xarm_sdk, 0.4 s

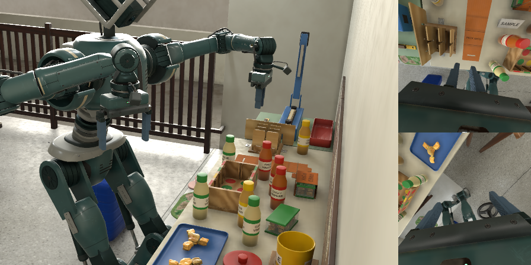R 359 -309 260, -1 0 -100, -34 -94 0, 110. L 412 362 211, -1 0 -100, 17 -99 0, 24. Base. Camera 1101 -1166 703, -49 80 -35, 84 54 5
right.set_servo_cartesian([358.6, -309.2, 259.5, 179.7, 0.5, -19.8])
right.set_gripper_position(850)
left.set_servo_cartesian([411.6, 361.9, 211.4, -179.8, 0.4, 9.6])
left.set_gripper_position(189)
base.move(0.0, 0.0, 0.0)

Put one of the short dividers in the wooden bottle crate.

right.set_servo_cartesian([358.6, -311.2, 259.4, 179.5, 0.1, -20.4])
left.set_servo_cartesian([421.4, 419.8, 144.8, -179.9, 0.3, 13.8])
